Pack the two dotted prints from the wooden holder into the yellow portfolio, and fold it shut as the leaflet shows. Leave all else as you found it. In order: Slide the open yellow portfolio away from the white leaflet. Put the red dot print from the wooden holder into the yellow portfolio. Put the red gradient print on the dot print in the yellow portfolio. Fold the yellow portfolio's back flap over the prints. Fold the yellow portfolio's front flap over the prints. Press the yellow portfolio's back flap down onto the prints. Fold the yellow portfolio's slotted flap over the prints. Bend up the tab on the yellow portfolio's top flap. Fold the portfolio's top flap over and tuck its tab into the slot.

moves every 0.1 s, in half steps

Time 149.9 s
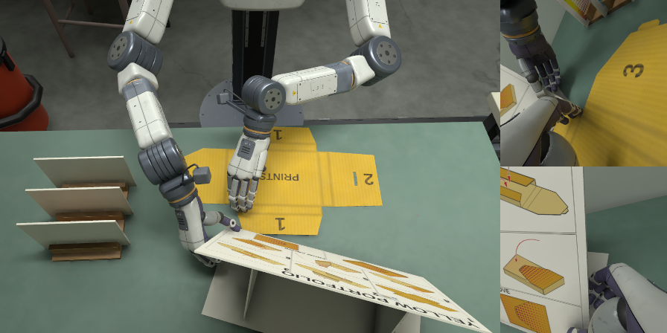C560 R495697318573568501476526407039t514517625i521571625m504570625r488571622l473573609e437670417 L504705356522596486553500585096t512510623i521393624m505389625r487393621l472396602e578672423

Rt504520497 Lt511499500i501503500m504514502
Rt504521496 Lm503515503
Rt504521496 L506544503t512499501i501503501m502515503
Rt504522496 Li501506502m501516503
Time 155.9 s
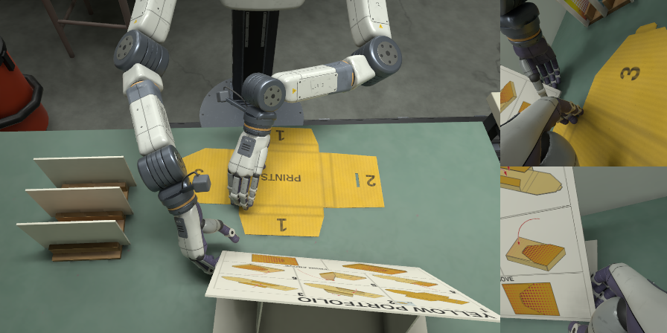C560 R495698315573569500475526407032t515524624i521571625m504570625r488570622l473573609e441668416 L505705358522596486552501586096t513508623i522394624m503400626r487393621l472396602e578673423

hold
Lm505469492
Lm501495498
Lt507498500m497516505
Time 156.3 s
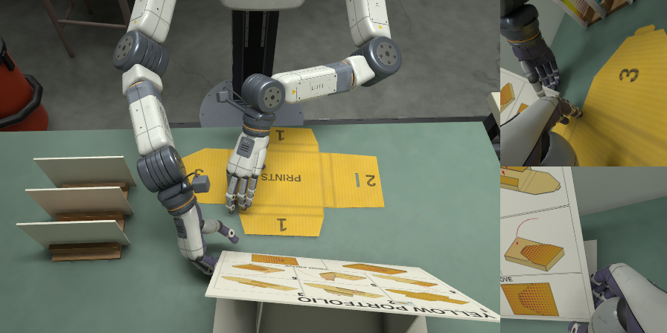C560 R494698314573569500475526407032t515524624i521571625m504570625r488570622l473573609e441668416 L504705358522597486553500585096t512510622i519397625m507376621r487393621l472396602e578673423

Li505511503m497520506
Lt507497501m498513503
Li506511502m499506501
Li506510502
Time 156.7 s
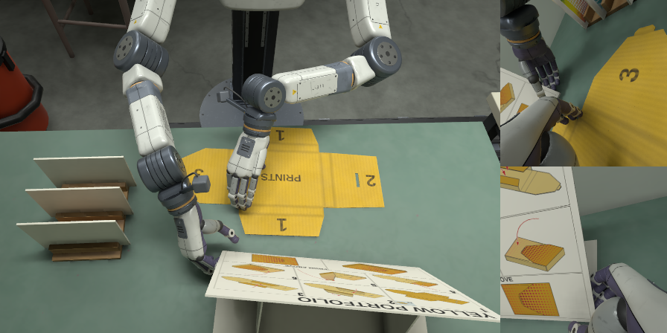C560 R494698314573569500475526407032t515524624i521571625m504570625r488570622l473573609e441668416 L504705358521597486553501585096t513511622i519396624m504393625r487393621l472396602e578673423

hold
Li506511503
Li506513503
Lt506497501i507513504
Lm500501501
Li507513503
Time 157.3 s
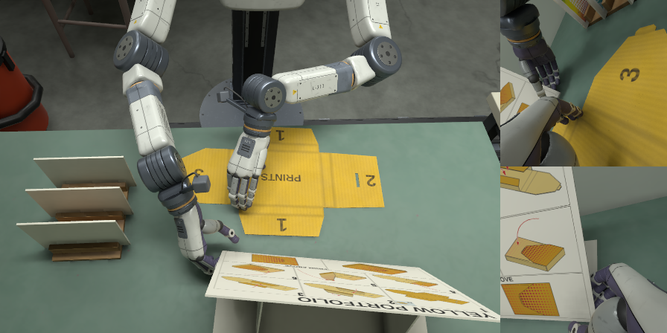C560 R495698314573569500476526407032t515524624i521571625m504570625r488570622l473573609e441668416 L504705358521597486553501585096t513511622i520396625m504393625r487393621l472396602e578673423

Lm500502500
hold
hold
hold
Li507513503
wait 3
Lm500500501
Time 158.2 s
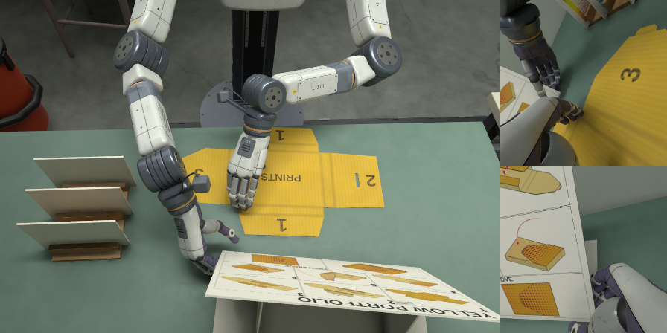C560 R495698314573569500475526407032t515524624i521571625m504570625r488570622l473573609e441668416 L504705357521597486552501585096t513511622i521396624m504394625r487393621l472396602e578673423

hold
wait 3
Lm499499500
hold
hold
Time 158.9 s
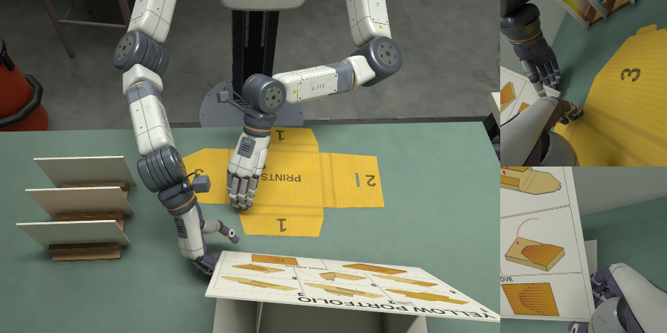C560 R494698314573569500475526407032t515524624i521571625m504570625r488570622l473573609e441668416 L504705357521597486552501585096t513511622i521396624m504394625r487393621l472396602e578673423

R499504490 L508550503
R499496488 L508542503
R499492486 L508534503
R501492488500500500500 L506526503
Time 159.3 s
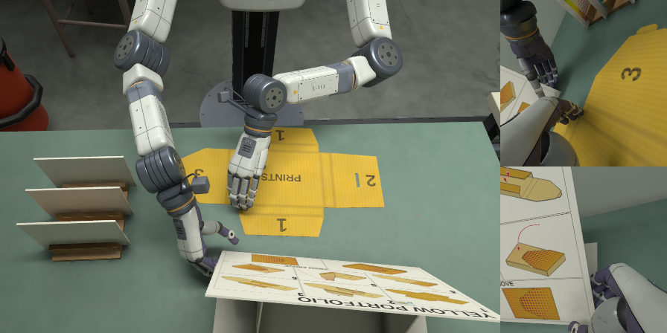C560 R494696313573569500475526407032t515524624i521571625m504570625r488570622l473573609e442666415 L505705357521597486553500585096t515510622i522396624m504393625r487393621l472396602e579673423

R501494492 L506524505m500501500
R500498498 L505524509e502498500
R500502504 L504524516507498495500i503514503
R499504508 L504524524
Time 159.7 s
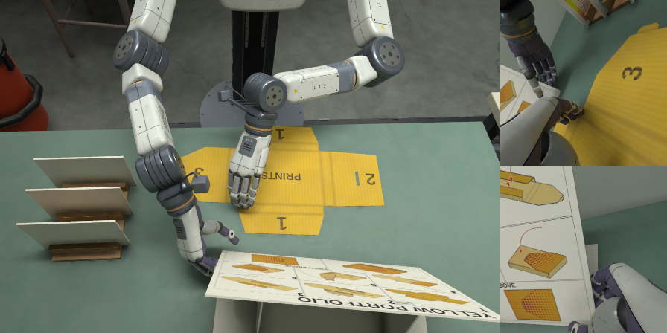C560 R495695313573569500475526407032t515524624i521571625m504570625r488570622l473573609e442666415 L505705359522597486552500586096t516510623i524395624m504393625r487393621l472396602e580672423

R501504512 L504524526508496497500
R502504516 L503524528508496497500i502514503
R506504521 L505524529i501514503m501502500
R506502525i500499500e471512511 L505524531507496495500
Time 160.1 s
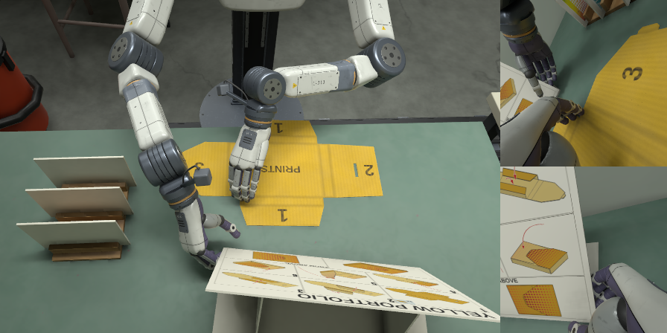C560 R495695317573569500475526407032t515524624i521571625m504570625r488570622l473573609e438669417 L505705363522597487550500587096t516510623i523395624m504393625r487393621l472396602e581674424

R505504527 L505524531
R505502527 L503524528507496495500i500513503
R506504525i500498500 L504524524508496497500
R504504524 L504524520
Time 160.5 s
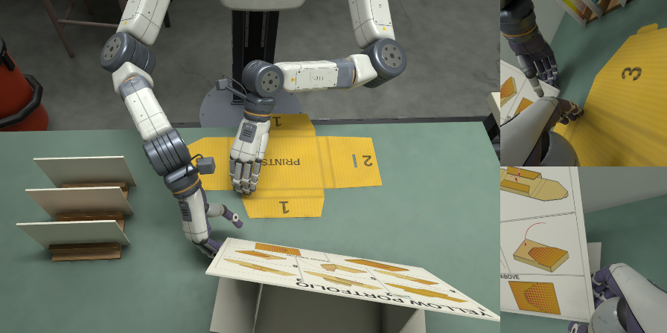C560 R496696322573569500475526407032t515523624i521571625m504570625r488570622l473573609e432671419 L505705367522597488547500588096t516510623i522395624m504394625r487393621l472396602e582675425

R502504518 Lm501501501
R503502512 L503524508507500495500i500513504
R501502506
hold
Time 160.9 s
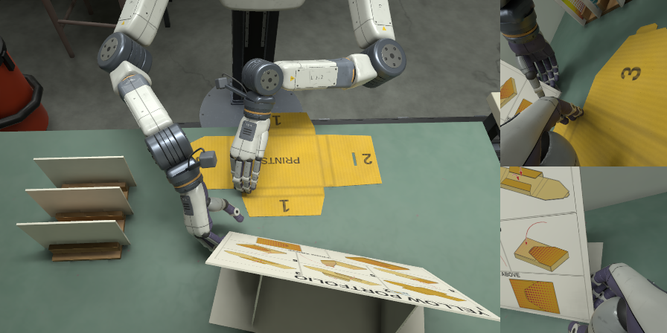C560 R497696325573569500475526407032t515523624i521570625m504570625r488570622l473573609e430673421 L505705368522597488547500588096t515509623i522396625m503393625r487393621l472396602e582675425

Li500513503
hold
Li501512503
Ri500499500 L506522505i501512503
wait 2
R502500500 Lm502502501
Li501513503m502502500
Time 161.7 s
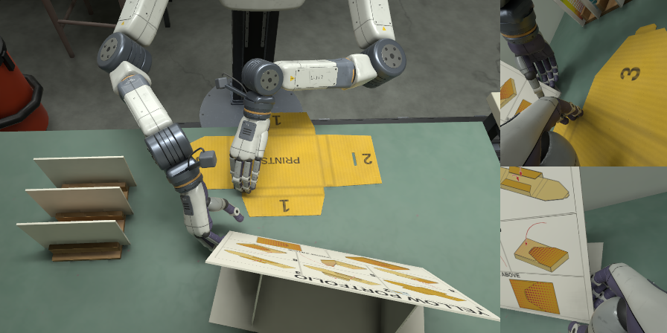C560 R497695325573568500475526407031t515523624i521570626m504570625r488570622l473573609e430673421 L505705368522597488547500588096t515509623i521395625m504393625r487393621l472396602e582675425

hold
hold
Li502513503
Lm500502501
hold
hold
hold
Lm499503500
hold
Lm499503501
hold
Ri500500499
Lm499502501
hold
hold
Ri500500501 Lm498502501
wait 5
Li503513504
hold
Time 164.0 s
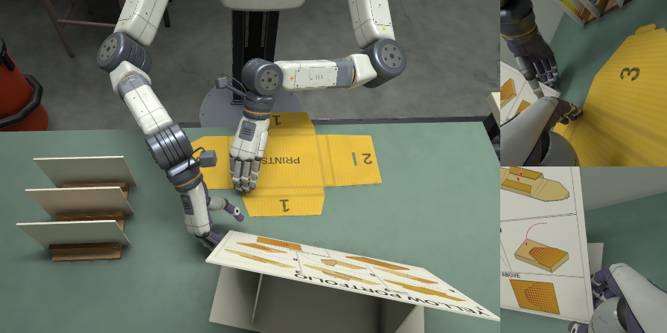C560 R497695325573568500475526407032t515523624i521570626m504570625r488570622l473573609e430673421 L505705368523597488547500588096t515509623i520395624m504394625r487393621l472396602e582675425

Li503513503
hold
hold
Li504510502
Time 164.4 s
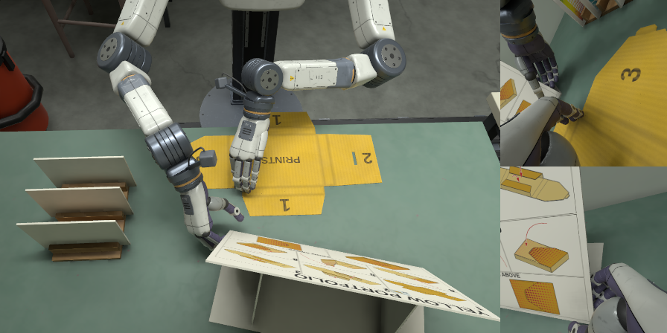C560 R497695325573568500475526407032t515523624i521570626m504570625r488570622l473573609e430673421 L505705368522597488547500588096t516510623i521398625m503395626r487393621l472396602e582675425

Li504509502m499500500
Li504508502
L506524505
Li504507502
Li504506502m500499500
hold
Li504505502
hold
Li503505502
Lm501500499
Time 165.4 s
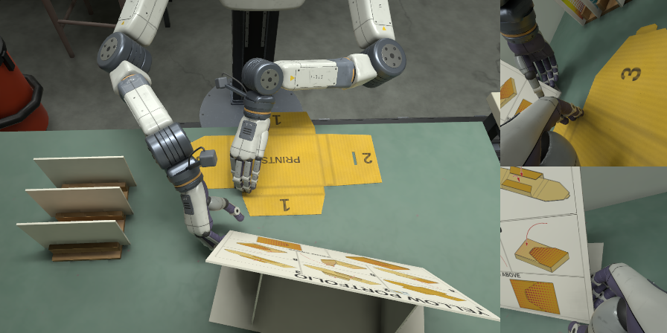C560 R497695325573569500475526407032t515523624i521570626m504570625r488570622l473573609e430673421 L505705369523597488547500588096t517509623i521396625m503393625r487393621l472396602e582675425

hold
Li503505502m501501500
Ri500500499
hold
Li503504501
Ri500499500
hold
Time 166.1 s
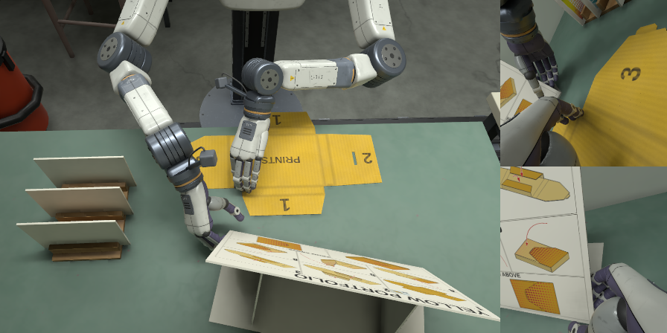C560 R497695325573569500475526407032t515523624i521570625m504570625r488570622l473573609e430673421 L505705369523597489547499588096t517508623i521396625m504394625r487393621l472396602e582675425

Li503503501
Li503502501
hold
Ri500500501
Li503502501m500501501
Ri500499500
Li502502501
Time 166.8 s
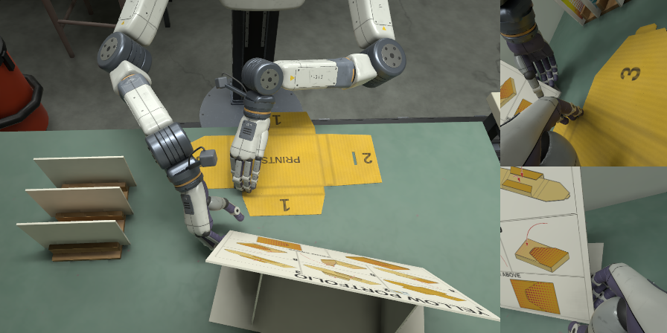C560 R497695326573569500475526407032t515523624i521571626m504570625r488570622l473573609e430673421 L505705369523597489547499588096t517508623i521395624m504393625r487393621l472396602e582675425

hold
hold
Li502502501
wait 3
Li502501500m500502500
hold
hold
Lm501502501
hold
Li503500500
R496502496 L504520502i503499500
R487500491i500499499 L504508502
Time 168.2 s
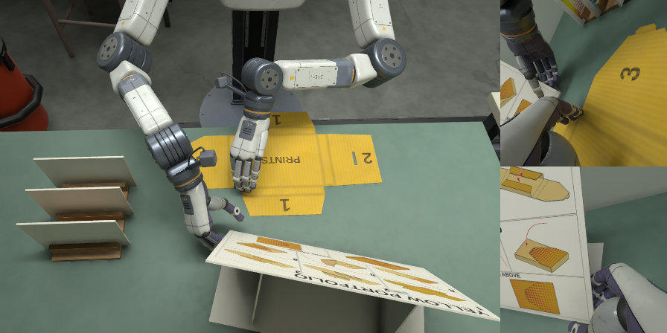C560 R497695325573569500475526407032t515523624i521570625m504570625r488570622l473573609e430673421 L505705369523597489547499588096t517508623i521395624m504393625r487393621l472396602e582675425

R473496491 L504492500m501503501
R454488500 L502474500t500501500
R445480511500500502500i500501501 L502460500t497503500i501501500m500502500
R446472517499496508500 L506458503t497504500i498500500m499499499
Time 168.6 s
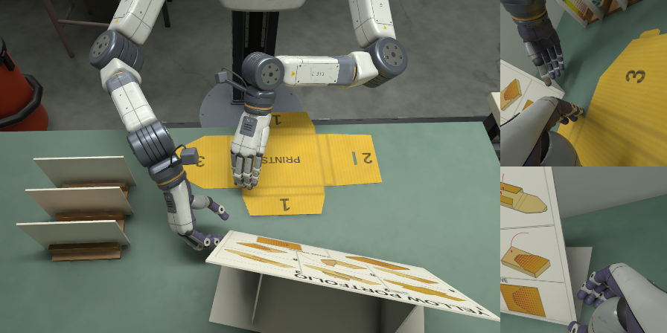C560 R488692326572569500475526407032t515523624i521570625m504570625r488570622l473573609e425672422 L506700369524597491547497588096t516510623i523397625m505396626r487393621l472396602e581672424

R458468518496492516500t500501500i500501500l500499500 L518464502m499498499
R470466517496488524500i500499500m500499500 L538462500502500502500
R476464520493486529500t500502500r500499500 L558460498504500504500e554482505
R478458522493484533500t500506499i500496500e480458496 L583468498505502507500i499499500e575486513
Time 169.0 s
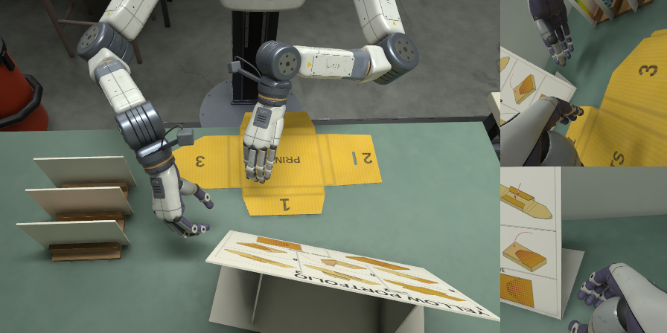C560 R481686330559580503479518404029t515525624i521570625m504570625r488570622l473572609e420668423 L514692369522597492547496588096t515512623i522395624m504394625r487393621l472396602e587669424

R476456522493484535500t500501500i500499500r500499500l500499500 L599480497507504509500
R478456522493482535500i500499500m500499500 L607486496507504511500
R478458522493482535500m500498500r500499500l500499500 L609490496507504513500
R478458522495482536500l500499500 L607490496509504511500
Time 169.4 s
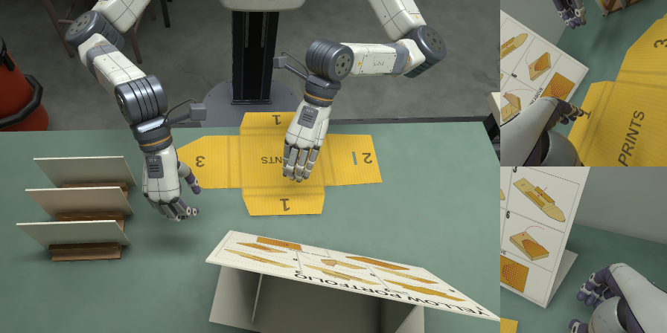C560 R475677334538593504488509401027t515526624i521568625m504568625r488569622l472571609e417660422 L535689369514599496550496586096t515512623i521396625m504394625r487393621l472396602e605669430

R476458522495484536500t500501500i500499500m499500500r500498500l500499500 L607490496509504511500
R478458524493482535500t500506499i500497500m500499500l500499500 L609488496507504511500
R476460524493482533500t500501500i500499500l500499500 L607490496507502511500
R469458527493484531500l500499500 L601488496507502511500
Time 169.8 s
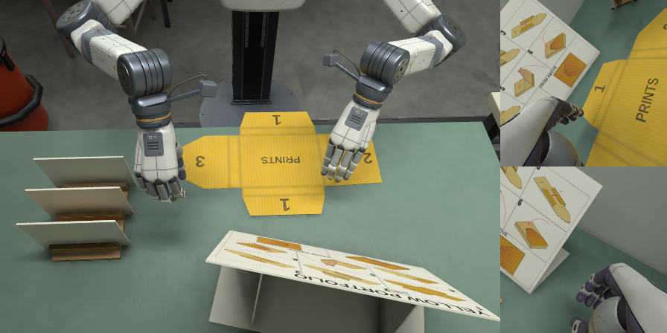C560 R470669339514599502498502400023t515529624i521566625m504567625r488567622l472570609e414653422 L556687368507600501552495585096t515512623i521396625m504394625r487393621l472396602e619669440

R457462534495486530500 L587492496507502509500
R437468546496490522500 L562494498505502507500
R416472554497494514500 L538496498
R400480555e422492559 L516498500
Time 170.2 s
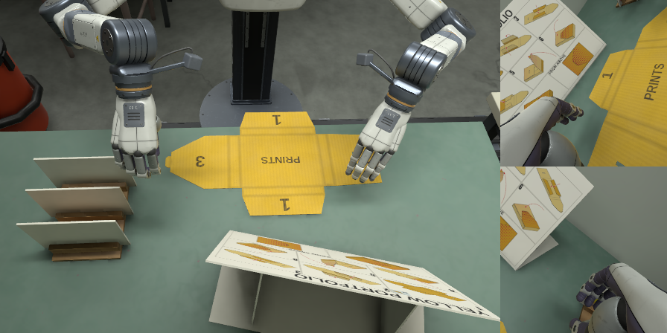C560 R455663348500600499504499400024t515527624i521567625m504567625r488567622l472569609e405649428 L568686368503600504554495584096t515512623i521396625m504394625r487393621l472396602e626668445

R395488548e423492565 L506498501500500500500
R390494534 L500500500
R390498518
R387504505502500500500
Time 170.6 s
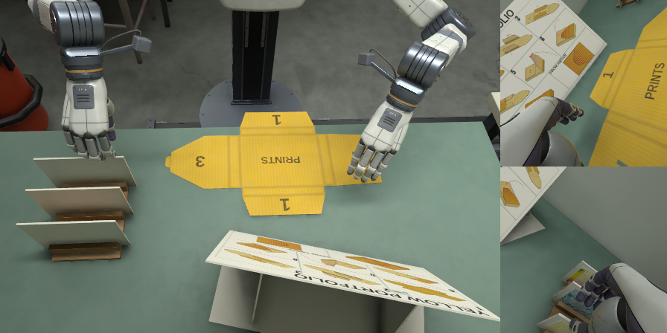C560 R434661354500600499504499400024t515527624i521567625m504567625r488567622l472569609e392648440 L568685368502600504554495584096t515512623i521396625m504394625r487393621l472396602e626668446

R396508498
R416514496
R446518497
R474526500
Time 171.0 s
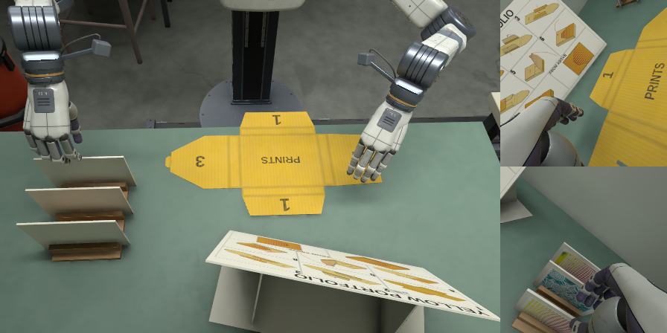C560 R418664354500600500504500400024t515527624i521567625m504567625r488567622l472569609e386649447 L568685368503600504554495584096t515512623i521396625m504394625r487393621l472396602e626668446

R492526499
R500518500
hold
R500500500
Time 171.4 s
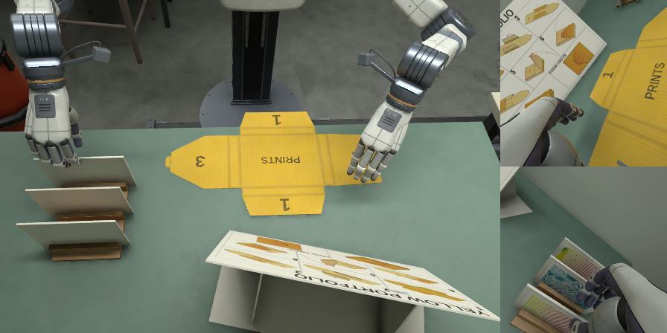C560 R418667354500600500504500400024t515527624i521567625m504567625r488567622l472569609e386650448 L568686368503600504554495584096t515512623i521396625m504394625r487393621l472396602e626668446

hold
hold
hold
hold
R500498500
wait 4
Li499498499m500510500r500503501
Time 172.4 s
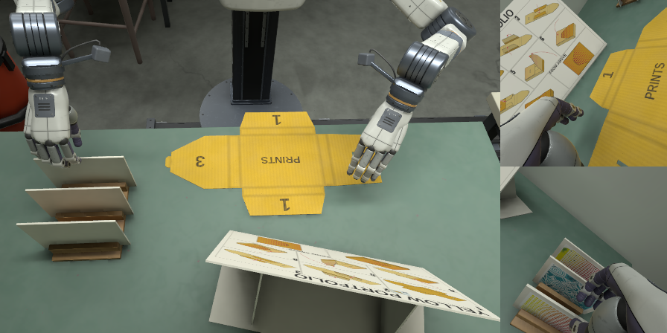C560 R418667354500600500504500400024t515527624i521567625m504567625r488567622l472569609e386650448 L568686368503600504554495584096t515512623i521396625m504394625r487393621l472396602e626668446

Li497498499m500534493r500525500l501512505
Li496498499m501554471r502559480l504543504
Li496498499m502547457r503559453l507562480
Lm500524464r501534449l505548456
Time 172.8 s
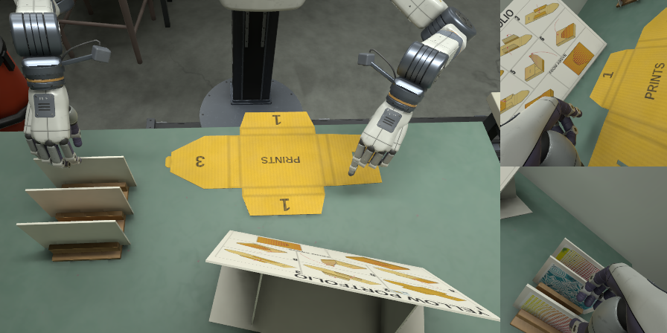C560 R418667354500600500504500400024t515527624i521567625m504567625r488567622l472569609e386650448 L568686368503600504554495584073t515512623i517395624m505453589r489459587l478454594e626668446

Lr501508471l502518458
Lm501502493l501501480
Lm501501494r500500498l500498494
R500502500 Lr500500498l500499497
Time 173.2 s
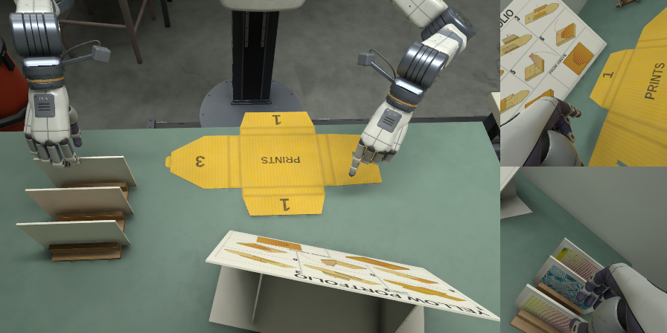C560 R418667354500600500504500400024t515527624i521567625m504567625r488567622l472569609e386650448 L568686368503600504554495584072t515512623i515395624m506457575r490461569l479461562e626668446

R500510500 Lr500500498
R500520500500498500500 Lr500500498
R498530500 Ll500501499
R498534500
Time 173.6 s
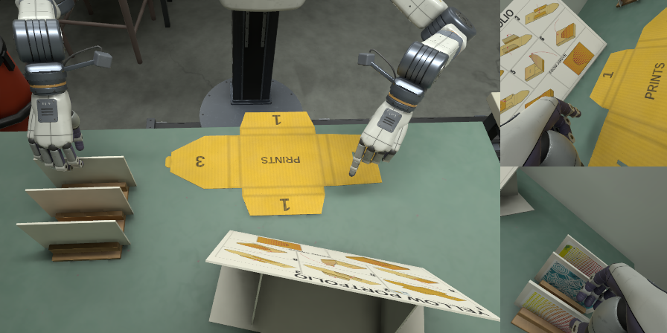C560 R418671354500600500505500400024t515527624i521567625m504567625r488567622l472569609e385651449 L568686368503600504554495584071t515512623i515395624m506457574r490461567l478461560e626668446

R498530500 Lr500499499
R498522500
R500512500 Ll501500500
hold
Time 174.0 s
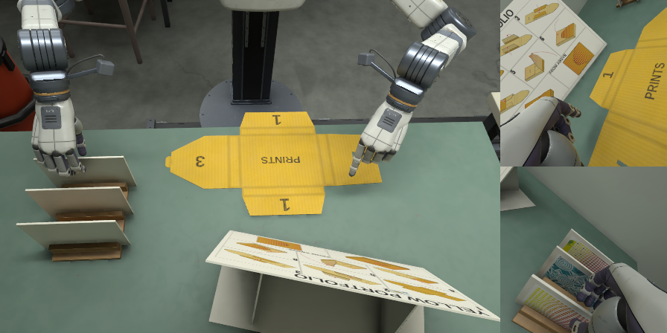C560 R418675353500600500505500400024t515527624i521567625m504567625r488567622l472569609e385653450 L568686368503600504554495584071t515512623i515395624m506457574r490460566l479461560e626668446

R500500500
Rt500504500i500495500m500495500r500494500l500495500
hold
Rt500504500i500495500m500495500r500494500l500494500
Rt500504500i500494500m500495500r500494500l500494500
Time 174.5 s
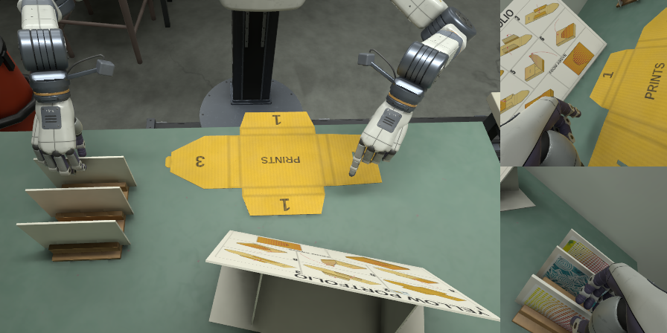C560 R418675353500600500505500400016t515531624i521562626m504562625r488561622l472564609e385653450 L568686368503600504554495584071t515512623i515395624m506457574r490460566l479461560e626668446

Rt500504500i500495500m500495500r500494500l500494500
Rt500504500i500494500m500495500r500494500l500494500
Rt500504500i500494500m500495500r500494500l500494500
Rt500504500i500494500m500495500l501495500
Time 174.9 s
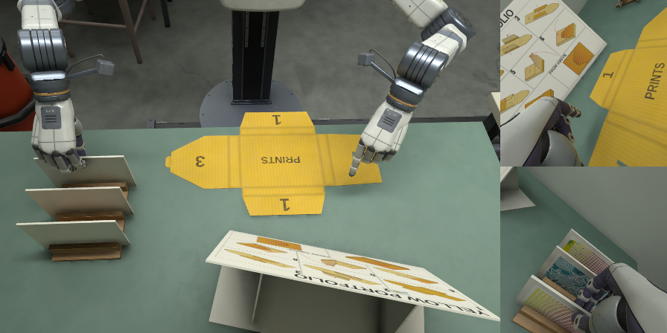C560 R418675353500600500505500400004t515536624i521555626m504556625r488554622l472556610e385653450 L568686368503600504554495584071t515512623i515395624m506457574r490460566l479461560e626668446

Rt500504500m500495500
Rt500505498i500496498m500499499r500498499l500496500
Rt501514495i499493497m500499498r500497498
Rt502521491i499490495m500497497r500496498
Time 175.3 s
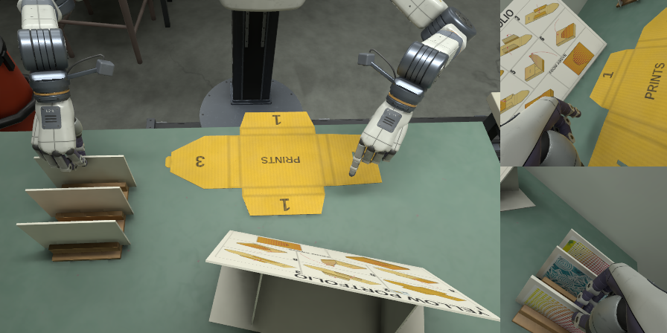C560 R418675353500600500505500400000t515537624i521552626m504553625r488552622l472551610e385653450 L568686368503600504554495584071t515512623i515395624m506457574r490460566l479461560e626668446

Ri499489495m500496498
Rt502520492i499488495m500495498l501498499
hold
R500498500500500500500
hold
Lt500498501i500502501
R500490500l499500500 Lt500489501i500511501
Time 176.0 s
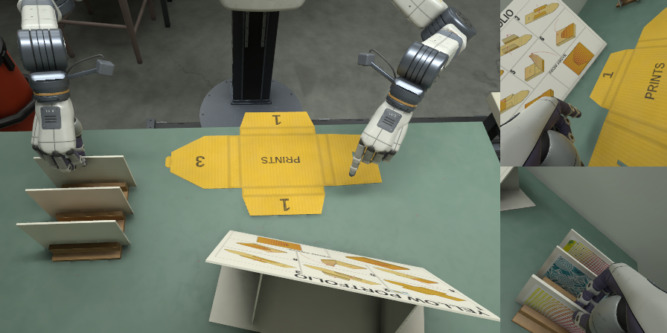C560 R418675353500600500506500400000t515538624i521552625m504552625r487552622l472549609e385653450 L568686368503600504554495584069t515511623i515396624m506457574r490460566l479461560e626668446

R500478500 Lt500488501i500511501
R502456500 Lt500488501i500513497
R504436500e508474483 Li500513488
R516440502 Li501514483
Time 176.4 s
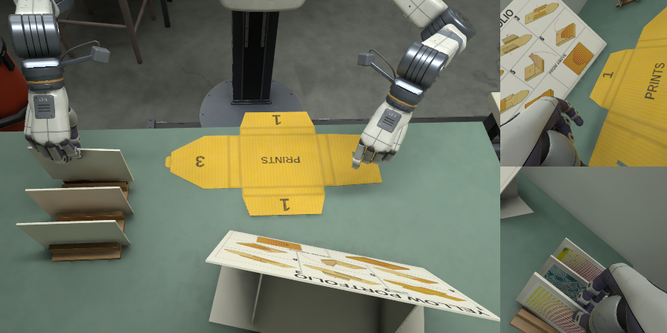C560 R418666353500600500505500400000t515538624i521552626m504552624r487551621l472549609e386650448 L568686368503600504554495584044t515496626i516417617m506457574r490460566l479461560e626668446

R534460503m501497499l501499500 Lt500499497i500505490
R566482504 L500500500t500495493i500502494
R592492503 Lt500490486
R610496504 Lt501489489i500501500
